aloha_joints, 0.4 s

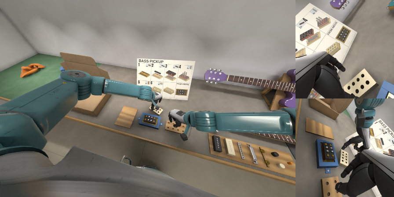R joints 86 33 -118 117 30 -44 69, 395 -49 933, 0 0 -100, 70 71 1, 7, tips 15 31 124, 15 63 125, 7 43 74. L joints 74 27 -103 88 37 -46 64, 520 75 896, -1 1 -100, -93 38 1, 48, tips 15 -4 125, 15 -90 126, 6 -44 74. Torso joints 403. Base. Head 16 50. Camera 113 20 1455, 61 18 -77, 27 -96 0
[1.291, 0.469, -1.796, 1.540, 0.648, -0.811, 1.118, 0.50, 0.015, -0.004, 0.125, 0.015, -0.090, 0.126, 0.006, -0.044, 0.074, 1.506, 0.568, -2.064, 2.035, 0.519, -0.761, 1.200, 0.07, 0.015, 0.031, 0.124, 0.015, 0.063, 0.125, 0.007, 0.043, 0.074, 0.403, 0.000, 0.000, 0.000, 0.278, 0.877]

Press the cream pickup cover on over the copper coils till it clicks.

[1.240, 0.439, -1.806, 1.463, 0.597, -0.758, 1.128, 0.51, 0.015, -0.003, 0.125, 0.015, -0.091, 0.126, 0.006, -0.044, 0.075, 1.506, 0.565, -2.064, 2.033, 0.522, -0.761, 1.199, 0.07, 0.015, 0.031, 0.124, 0.015, 0.063, 0.125, 0.007, 0.043, 0.074, 0.403, 0.000, 0.000, 0.000, 0.276, 0.877]
